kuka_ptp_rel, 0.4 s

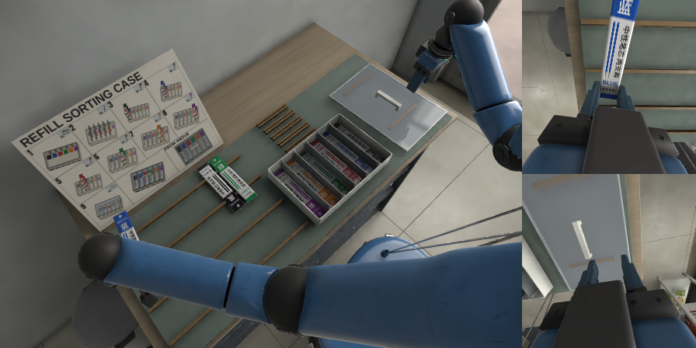R joints 34 -2 117 3 -110 -24, 376 -401 108, 10 -2 -99, -15 -99 0, 44. L joints 28 31 65 7 -89 -46, 593 459 81, 17 -5 -98, -31 -95 -1, 33. Torso joints 709. Base. Camera 246 394 830, 35 -34 -87, -76 -65 -5

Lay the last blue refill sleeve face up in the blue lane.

R: PTP_REL {A1 -0.02, A2 -0.08, A3 0.12, A4 -0.01, A5 -0.01, A6 0.01}
L: PTP_REL {A1 -8.96, A2 -7.27, A3 12.19, A4 1.81, A5 -8.10, A6 -20.03}
L: GRIP(0.4)
